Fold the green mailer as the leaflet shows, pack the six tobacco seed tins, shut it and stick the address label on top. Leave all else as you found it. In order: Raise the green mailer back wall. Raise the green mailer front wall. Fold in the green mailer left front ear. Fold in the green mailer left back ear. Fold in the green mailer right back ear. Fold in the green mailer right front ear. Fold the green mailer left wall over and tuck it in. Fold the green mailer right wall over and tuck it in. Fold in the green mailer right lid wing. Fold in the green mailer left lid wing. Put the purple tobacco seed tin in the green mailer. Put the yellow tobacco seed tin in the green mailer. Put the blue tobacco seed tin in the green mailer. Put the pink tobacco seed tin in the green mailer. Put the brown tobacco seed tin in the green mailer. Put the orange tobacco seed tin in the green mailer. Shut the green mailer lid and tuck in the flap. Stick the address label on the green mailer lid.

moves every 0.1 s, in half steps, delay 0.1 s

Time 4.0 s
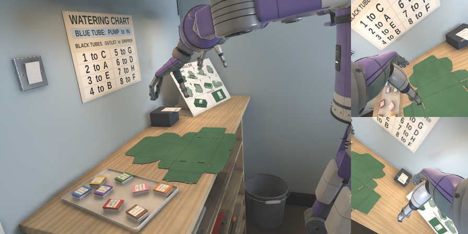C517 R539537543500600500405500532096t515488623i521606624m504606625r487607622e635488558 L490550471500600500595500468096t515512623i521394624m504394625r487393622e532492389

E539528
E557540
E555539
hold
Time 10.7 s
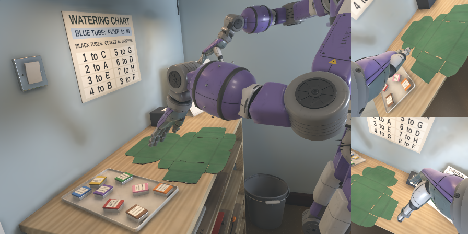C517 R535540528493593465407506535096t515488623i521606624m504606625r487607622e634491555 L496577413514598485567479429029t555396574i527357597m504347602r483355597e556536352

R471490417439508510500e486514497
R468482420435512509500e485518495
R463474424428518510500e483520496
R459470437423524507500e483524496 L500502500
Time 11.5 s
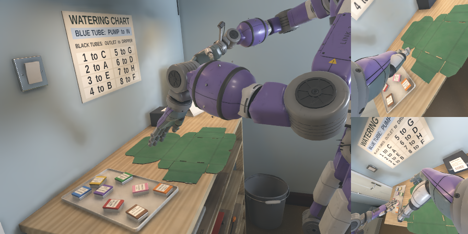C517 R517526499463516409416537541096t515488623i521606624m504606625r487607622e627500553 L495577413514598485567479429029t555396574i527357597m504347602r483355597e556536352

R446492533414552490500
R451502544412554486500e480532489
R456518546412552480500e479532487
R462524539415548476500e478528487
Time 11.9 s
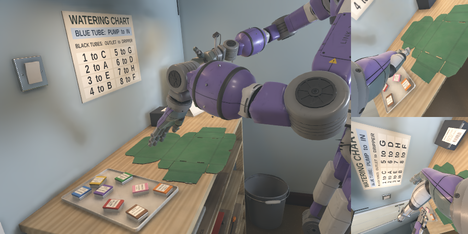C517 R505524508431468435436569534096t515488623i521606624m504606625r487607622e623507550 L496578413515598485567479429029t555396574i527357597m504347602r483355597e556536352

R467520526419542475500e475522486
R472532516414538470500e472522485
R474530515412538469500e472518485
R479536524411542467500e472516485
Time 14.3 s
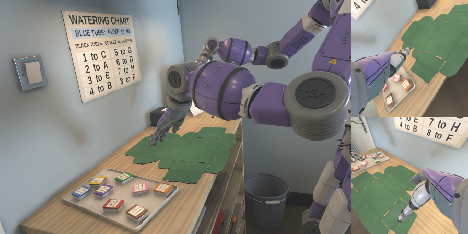C517 R518562516510585449402519512096t515488623i521606624m504606625r487607622e609534529 L496577413514598485567479429029t555396574i527357597m504347602r483355597e556536352

R509516511466542479500e510518487
R508514510469536482500e509516490
R508512510474530483500e507514491
R507512508477526486500e505512491
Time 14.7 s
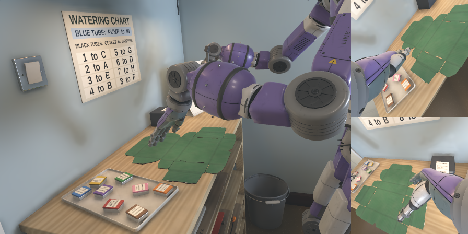C517 R520564518502567426415540534096t515488623i521606624m504606625r487607622e611537527 L496577413515598485567479429029t555396574i527357597m504347602r483355597e556536352

R506510509482522488500e506508493
R505508507485518491500e505506496
R503506503491512493500e503506497
R503502501494508496500
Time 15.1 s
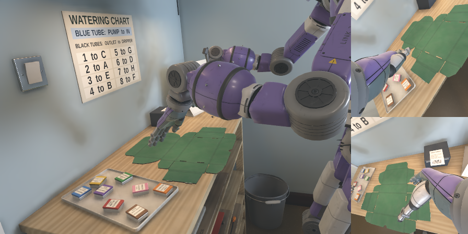C517 R520566519497559419423550539096t515488623i521606624m504606625r487607622e612539526 L496577413515598485567479429029t555396574i527357597m504347602r483355597e556536352

R501500502
hold
hold
R500524500 L500524500
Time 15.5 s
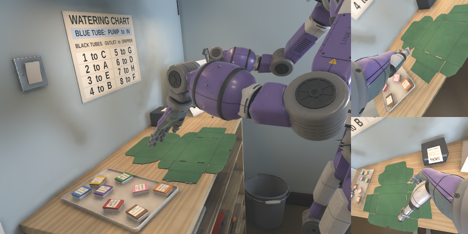C517 R520566519495557418424551540096t515488623i521606624m504606625r487607622e612539526 L496577413514598485567479429029t555396574i527357597m504347602r483355597e556536352

R500548500 L500548500
R501562497 L500560500
R500560500 L500560500
R500558500 L500558500
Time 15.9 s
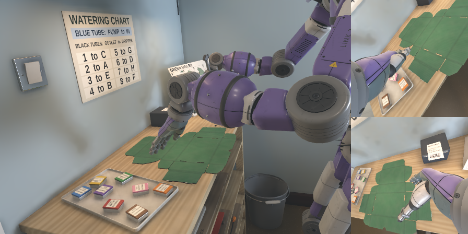C517 R521576519496557418424551540096t515488623i521606624m504606625r487607622e612541523 L495587413515598485567479429029t555396574i527357597m504347602r483355597e559539353

R500554500 L500554500
R500536500 L502536499
L502512499
hold
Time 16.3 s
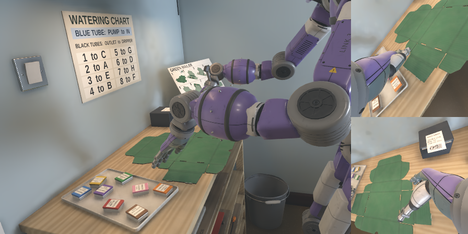C517 R521585519496557418424551540096t515488623i521606624m504606625r487607622e611542522 L496596413515598485567479429029t555396574i527357597m504347602r483355597e560541355

L500500500
R500504500 L500504500
R500518500 L500518500
R504534498 L502534499
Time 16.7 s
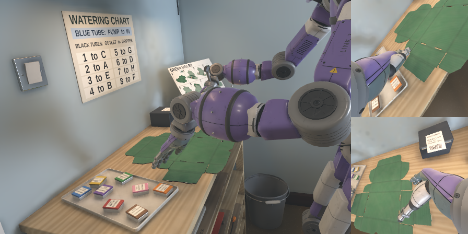C517 R521585519496557418424551540096t515488623i521606624m504606625r487607622e611543521 L496597413514598485567479429029t555396574i527357597m504347602r483355597e560541355

R511534495 L511536495
R520526492 L521528494
R533512486 L534514488
R543504483 L541504483
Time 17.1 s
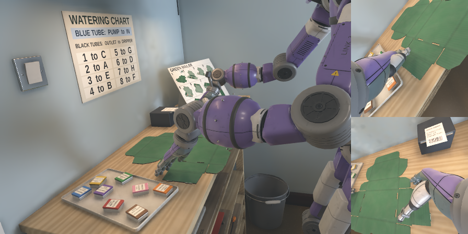C517 R525592517496557418424551540096t515488623i521606624m504606625r487607622e615545520 L500603412514598485567479429030t555396574i527357597m504347602r483355597e564543353

R544502482 L543502483m501500500
R543502483 L539502484
R536502488 L535500486
R531500487 L531500487
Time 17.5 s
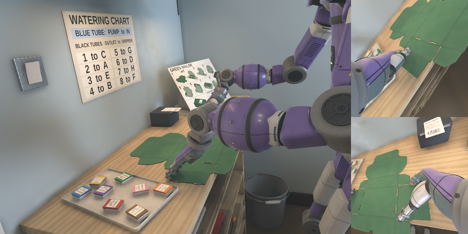C517 R533592514495558419424551541096t515488623i521606624m504606625r488607621e626548519 L507604409514598485567479429030t555396574i527357597m504346601r483355597e570542347

R527500487 L526500489
R522500491r499500500 L520500492
R513500495 L513500495
hold
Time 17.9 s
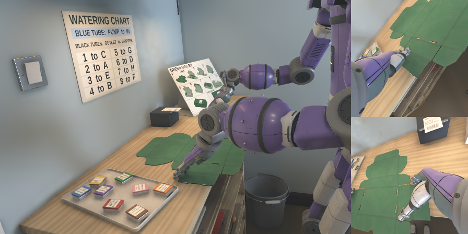C517 R538592512495558418424551540096t515488623i521606624m504606625r488607621e631549519 L512603407514598485567479429030t555396574i527357597m504346601r483355597e573541344

hold
Rr499499500
R498500501497500499500 L506498504
R490494506489508494500 L529480523503506503500
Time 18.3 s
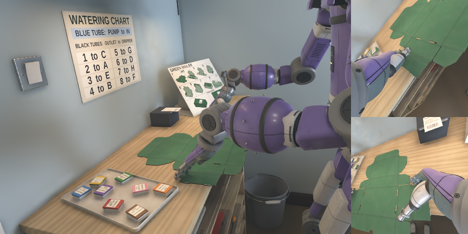C517 R538592512496557418424552540096t515488623i521606624m504606625r488606621e631549519 L513603407514598485567479429030t555396574i527357597m505347602r483355597e573541344

R479488511479518487500 L557464544509512505500
R473484513476522484500r500501500 L576470555509512507500
R471484514474524485500 L589486561509512507500
R473486513474522485500 L592498562509514505500
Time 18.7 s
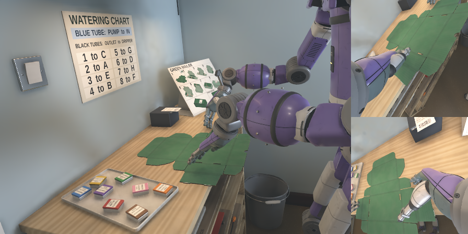C517 R533588514488544411436565541096t515488623i521606624m504606625r487607621e624548519 L527598418508599490562487422030t555396574i527357597m505347602r483355597e580543342

R471488514474522485500 L593504564510514504500
R472490516477522486500 L590510563509512507500
R471492514476524484500 L594516566509514507500
R473496513476524484500 L589518565509514505500
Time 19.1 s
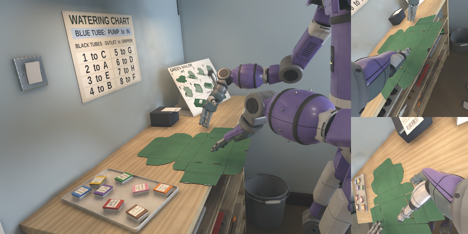C517 R526586517477528407451579536096t515488623i521606624m504606625r487607621e617546519 L547600431503600496554495416030t555396574i527357597m505347602r483355597e590548345

R473498513476522484500 L584524563509512505500
R470500512474522485500 L580536565509512505500
R472500511475524486500 L567546559509512505500
R475504512477524486500 L539542538506508504500
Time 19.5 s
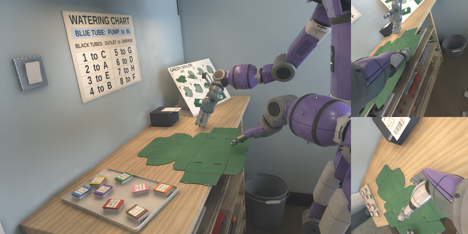C517 R520585520464514408466590527096t515488623i521606624m504606625r487607621e610544519 L563607445499600502546502411030t555396574i527357597m505347602r483355597e601554353

R475506512476522484500 L512532514
R474508511476522484500 L497526503
R475508502477520486500 L494524500
R469506467485504491500 L496516500
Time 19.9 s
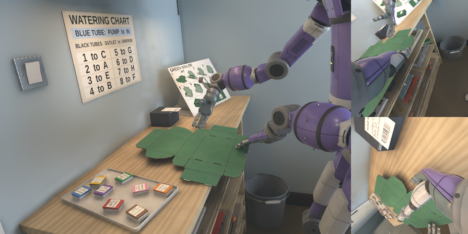C517 R514586522451503413480597514096t515488623i521606624m504606625r487607621e603540518 L564613447498600503545504411030t555396574i527357597m505346601r483355597e602555355

R462502429497486497500 Lm499501501
R457500405502478499500
R461500410502478499500 L497496503502500499500
R477500444500486500500 L486478523508496499500m498501501
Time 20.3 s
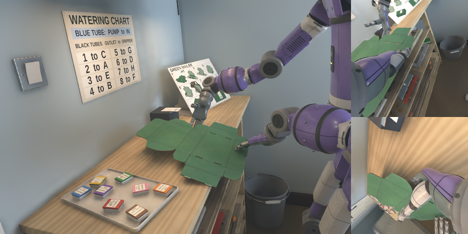C517 R506586504462502408480597510096t515488623i521606624m504606625r487607621e593537512 L564613447498600504545504411030t555396574i527357597m505347602r483355597e602555355

R492500480 L471460546516492498500m498501501
L457468565521490498500m499500500
L448488575521490498500m501499500
L443512573519490499500
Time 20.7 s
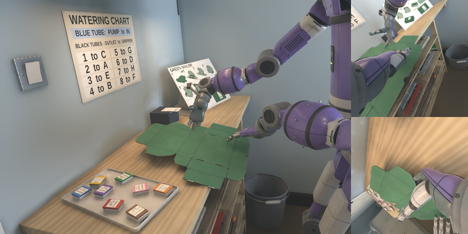C517 R505586502464502407479597510096t515488623i521606624m504606625r487607621e592537511 L556608460499599517551515415030t555396574i527357597m504347602r483355597e598558363

L447528565519490499500
L468540537
L490546508
L501554493m499503503r499501501
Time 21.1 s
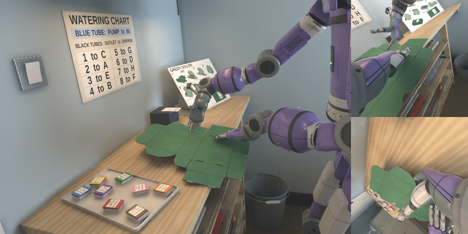C517 R505586502464502407479597510096t515488623i521607624m504606625r487607621e592537511 L548614470497596526554523419031t555396574i527357597m505344600r484353595e595560371

L505556491m499504504
L505546491m498505505r497503504
Ri500497501r500497501
Lm497508510r497506509
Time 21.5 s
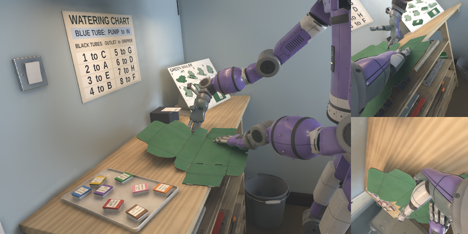C517 R506586502464502407480597510096t515488623i521608623m504607625r487609621e592537511 L548618469494595530553528420035t555396574i527353592m506340593r484348588e596560371

Ri500497501 Lm497510512r497507510
Ri501497501r501496502 Li499505506m497511513r496509512
R498496496503496503500r501495502 Lm497512514r497513515
R502490488506490510500 Li499506507m497512515r497514516
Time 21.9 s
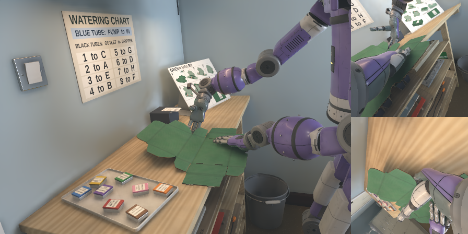C517 R506586502465502406479597510096t515488623i521606624m504607625r487609621e592537511 L548618470494595530553529420034t555396574i527353593m505341594r483349590e596560371

R506484483508486514500r501494501 Lm497513515r497514515
R506482478507484517500m500499500 Li500505507r496512513
R511482478508482520500r500493502 Li500505507m498513514r497512513
R520480481511482526500i500498501 Li500506507m498513514r497514515
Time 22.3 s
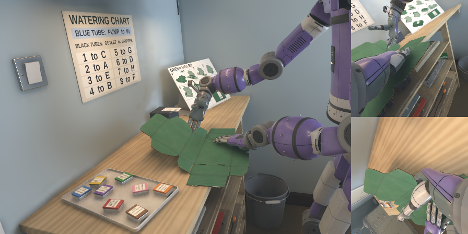C517 R508583498475504403466593513096t515488623i521606624m504606625r488610621e595540510 L548618470493595531553530421032t555396574i526355595m503343597r482352593e596560371

R532478483513486531500r500492502 L507530491486500486500i500508508m499514515r498515516
R539478484512490534500r500491502 Li500508508m499512513
R542484485510490535500i500498500 L507532491i501505505m499512513
R543488485510492535500r500491503 Lm499513514r498515515
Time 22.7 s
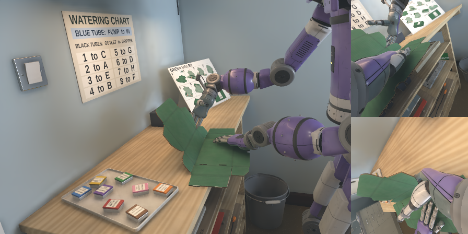C517 R516579495482509402443580518096t515488623i521604625m504606625r487609621e608549509 L548617470492594532553531421031t555396574i526357597m504345599r482353595e597560371

R545494484508492536500 Lm500514514
R548498485508492536500i500503498r500490503 Lm500515515r498516516
R548506485508492536500i500506498
R550510484507492538500r500489503 Lr498516515
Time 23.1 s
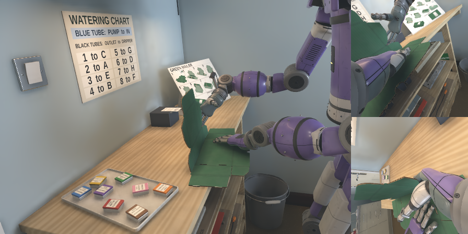C517 R525579492484512402423561520096t515488623i521600626m504606625r488609621e621555505 L548617470492594532553532421030t555396574i527357598m504345600r482354596e597560371

R549516487507492538500r500489503 Li500504504m500515515
R547522487506494536500r500489503 Lr498516515
R545528488506494536500 Li500503503m500516515r498517515
R541530490505492533500 Lm500515514r498517515
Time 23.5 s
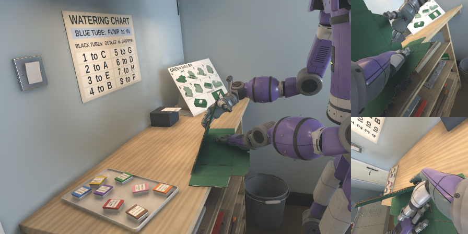C517 R535582490485514402408535519096t515488623i521603625m504606625r488606622e631558500 L548617470491594532553532421030t555396574i527358598m504346601r482354596e597560371

R535532490503492529500r499491502 Lm500515514r498517516
R533536491504492526500 Lm500516514
R519524494502494516500 Li501502502m500516515
R493500503r498493501
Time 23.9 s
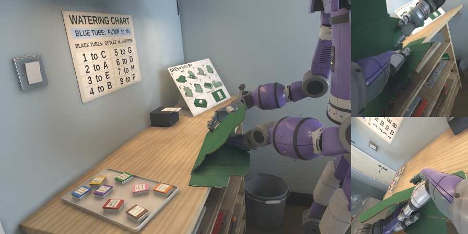C517 R540587488486515402403516516096t515488623i521603625m504606625r489606622e633559497 L548617470491594532553532421029t555396574i527358598m504346601r482354597e597560371

R473484509498498494500 Li500501501
R463482515r498495501
R461490522r499497501 Lr498518516
R462500528r499499501
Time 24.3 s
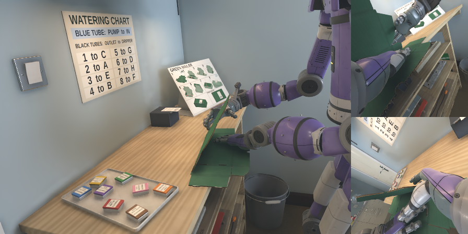C517 R534584491487514402403517515096t515488623i521604625m504606625r487600623e626558500 L548617470491594532553532421030t555396574i527358598m504346601r482354596e597560371

R468506543505500496500r499501500 Li500501501m500517516
R483508563513498490500r500502500 Lr498518516
R493506578519496484500r500503499 L508516488
R496506581521494483500r501503499 L504478488r498518516
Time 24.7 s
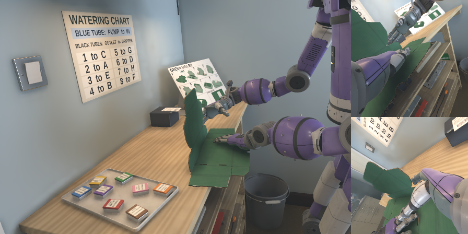C517 R530585503490522403404523515096t515488623i521604625m504606625r487603623e619553509 L548616470492595531553531421029t555396574i527358598m504347603r482356598e597560371

R504504569523490487500r501503499 L511460480486502486500i500499499
R522500543526484494500r501503499 L531474464490506491500i500498498r499515511
R535496518526478500500 L549492452494510496500m500504503r500508505
R542498502527474502500 L558500446497512499500m500497497r501503501
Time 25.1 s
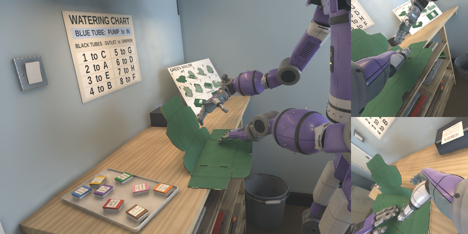C517 R534586514502539408404526508096t515488623i521604625m504606625r488607622e617548517 L553610463496596527551525418022t555396574i527357597m504362616r480373612e598558363

R543500493527472502500 L559504448501512502500m500488489r501499499
R540500488529472501500 L559504448501514502500m500486488r501496498
R538502482527472502500 L559504448501514502500m500490491r501491493
R532506478524472505500 L556504447502512504500m500496495r501490492
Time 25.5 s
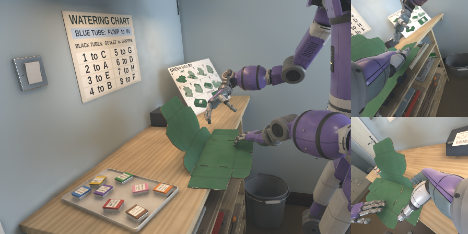C517 R543586512519557420403524494096t515488623i521604625m504606625r488607621e623548520 L565610453496596528542527414029t555396574i527357597m504348604r482369610e602552350

R524510475521472509500 L554508446502512504500m500497496r501490492
R512510471520472511500 L549514446502512504500m500497496r501492492
R502510469520470511500 L538516454501510502500m500497496r500494494
R496508469520470511500 L519510477
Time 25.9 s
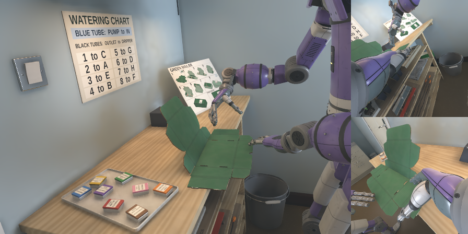C517 R547589507529570435404519477096t515488623i521604625m504606625r488607621e624548520 L575612442496595530535530411029t555396574i527357597m504348605r483357600e604545340

R492506469518470512500 L506504493
R490506470518472512500
R489504468519472514500
R487502469521470513500
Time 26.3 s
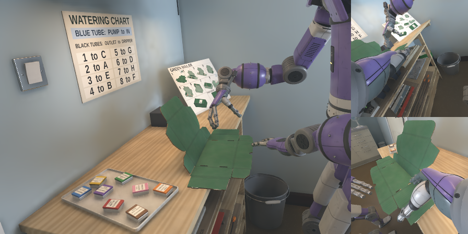C517 R545590500534583455411514457096t515488623i521604625m504606625r488607621e621548519 L576613441496595530534529411028t555396574i527357597m504349605r482355598e604545339

R485502467521470513500
R485502469518472512500
R483502470518470512500
R483502470521470513500
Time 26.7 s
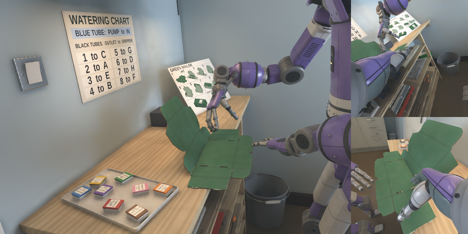C517 R541591494534591476421514440096t515488623i521604625m504606625r488607621e616547517 L576613441496595530534529411028t555396574i527357597m504349605r482355598e604545339

R486500476515476511500
R492500486507488506500
hold
R500500500500500500500
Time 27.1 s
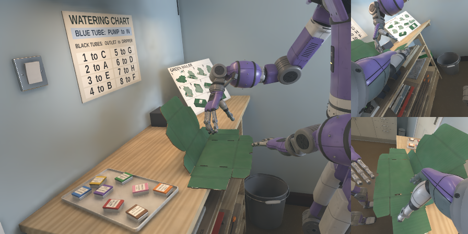C517 R540591492532593483426514435096t515488623i521604625m504606625r488607621e613547517 L576613441496595530534529411028t555396574i527357597m504349605r482355598e604545339

hold
hold
Le495498498
Le488498496
R498504490502494504500 L503504497
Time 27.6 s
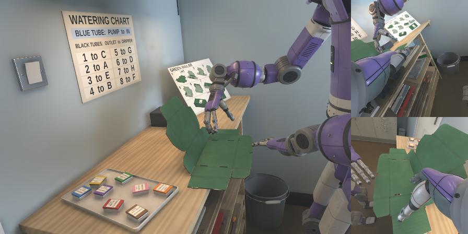C517 R540591492532593483426514435096t515488623i521604625m504606625r488607621e613547517 L576613441496595530534529411028t555396574i527357597m504349605r482355598e603545339

R493506473503482512500 L507510491
R489504461503472518500 L510514487500498500500
R487508458504470520500 L510518487
R486510456504470520500 L507520491
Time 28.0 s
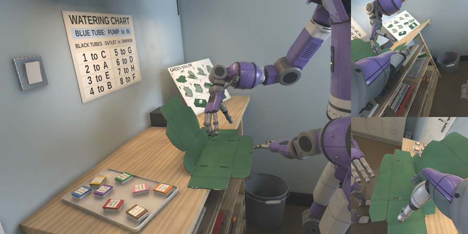C517 R537592485524597490437508423096t515488623i521604625m504606625r488607621e612548514 L577615439496595530535529411028t555396574i527357597m504349605r482355598e605544338

R485512458504470520500 L502524495
R483514459504470520500 L501524497
R483520459504470520500 L499524498500498500500
R486526465504472520500 L493520503
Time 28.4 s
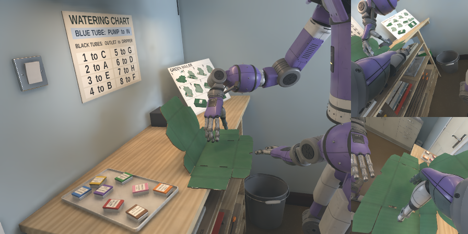C517 R533595477510599497455502411096t515488623i521604625m504606625r488607621e609548510 L578620438496595530535529411028t555396574i527357597m504349605r482355598e605545339

R485536469504470520500 L481512508
R488540481504476516500 L471506509
R494536491 L467502509
R500524500499498503500 L477492507498498501500
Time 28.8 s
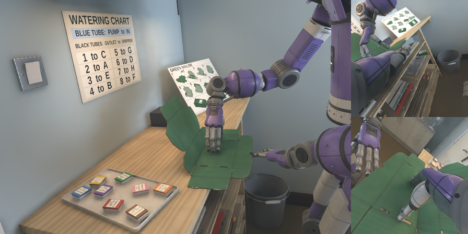C517 R530602472500600500469500405096t515488623i521604625m504606625r488607621e607549507 L572622440496595530536529411028t555396574i527357597m504349605r482355598e601547342

R503516503500500500500 L495476504497496499500
Rm499501501 L510462504498492496500r500499499e523494493
R503514501m499501501 L510454509495486493500
L508452514495482493500
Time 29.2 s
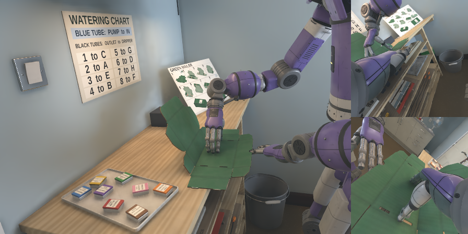C517 R530603473498600499470498405096t515487623i521604625m505606624r488607621e607549507 L573616441497596527542525413028t555396574i527357597m504349605r481359602e604546341

L503452518495480493500r502497496
Rm499502501 L496452521495480493500r503496496
Rm499502502 L487454522495480493500r503494494
Rt501502501i500503499m499503502 L481458523495484493500r502492491
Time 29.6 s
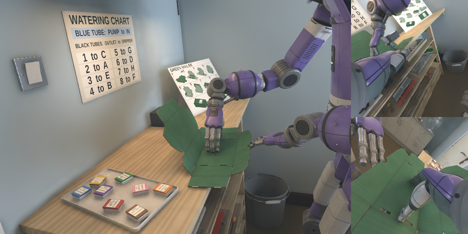C517 R530602472498600498470498405096t514487623i521604625m504605624r488607621e607549507 L574607444501598522557517419028t555396574i527357597m504350606r483362605e614549346

L476462521495488493500m500497496r501491490
Rt502502501 L470466521498490494500r501491489
Rt503502501i501500500 L465472521498492494500m500496495r500491490e471518525
Ri500499500m500504501 L463478521495492493500r499490489e466520527
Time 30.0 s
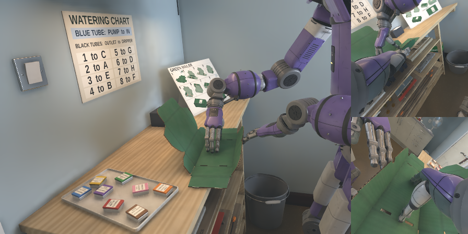C517 R530603473497600498470497405096t514488623i521606624m503606626r488607621e607549507 L569601447506598517565509424028t555396574i527357597m505350606r485361603e612552351

Rt504501501 L463484521495492493500m500496494r498488485
L463490521497492493500m499496493r497488485
Rm502503500 L465498521497490493500m500497495
L466504518495490493500m500497496r496492490
